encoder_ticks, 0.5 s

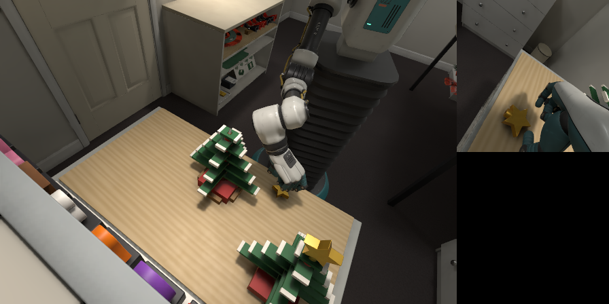R joints 38 4 73 37 -93 -61, 573 -166 68, 0 0 -100, 40 91 0, 28, tips 17 18 107, 16 77 108, 6 44 74, -10 40 66, -21 39 59. Torso joints 363. Base. Camera 989 -284 637, -64 -10 -77, -28 95 11
2481,2094,2876,2469,993,1356,28,17,18,107,16,77,108,6,44,74,-10,40,66,-21,39,59,363,0,0,2048

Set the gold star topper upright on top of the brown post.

2446,2077,2846,2453,1055,1320,28,17,18,107,16,77,108,6,44,74,-10,40,66,-21,39,59,363,0,0,2048
